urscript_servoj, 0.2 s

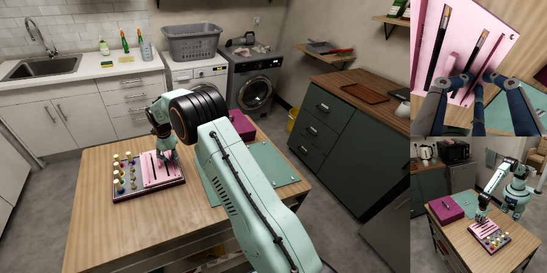R joints 3 52 70 -5 56 107, 617 -46 65, -3 -7 -100, -29 -95 8, 19, tips 0 -19 147, 14 9 147, -14 9 147. Torso joints 313. Base. Head -34 41. Camera 39 163 724, 62 -42 -66, -57 -82 0
servoj([0.0444, 0.8993, 1.2139, -0.0851, 0.9690, 1.8715])
rq_move(221)
set_thumb([0.000, -0.019, 0.147])
set_index([0.014, 0.009, 0.147])
set_middle([-0.014, 0.009, 0.147])
set_torso([0.313])
set_base([0.000, 0.000, 0.0000])
set_head([-0.6013, 0.7213])

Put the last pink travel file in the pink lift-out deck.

servoj([0.0447, 0.8835, 1.2077, -0.0856, 0.9910, 1.8700])
rq_move(222)
set_thumb([0.000, -0.018, 0.147])
